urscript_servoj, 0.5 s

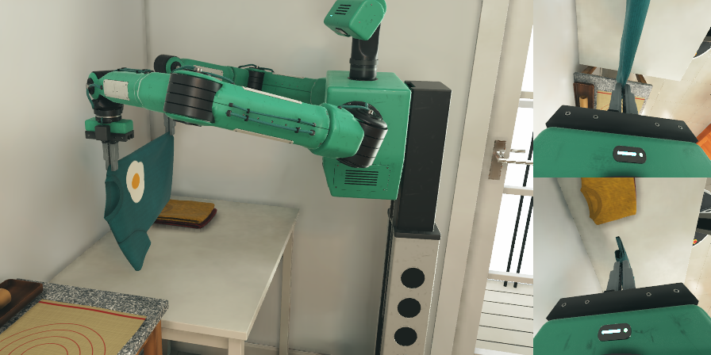R joints 90 38 -77 89 -90 102 -32, 646 -211 1155, 0 1 -100, -99 12 0, 4. L joints 109 29 -108 77 107 -86 -52, 693 178 1156, 0 1 -100, -99 12 0, 4. Torso joints 720. Base. Camera 174 1461 1586, 9 -94 -32, -99 -10 3
servoj([1.5716, 0.6624, -1.3475, 1.5588, -1.5761, 1.7844, -0.5551]) # right
rq_move(247) # right
servoj([1.8978, 0.5008, -1.8835, 1.3460, 1.8740, -1.4980, -0.8988]) # left
rq_move(246) # left
set_torso([0.720])
set_base([0.000, 0.000, 0.0000])

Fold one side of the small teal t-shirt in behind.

servoj([1.5660, 0.7931, -1.3386, 1.5861, -1.5756, 1.7941, -0.5788]) # right
servoj([1.8609, 0.3206, -1.8570, 1.1737, 1.8901, -1.5065, -0.9650]) # left
rq_move(252) # left
set_base([-0.013, 0.013, 0.0802])
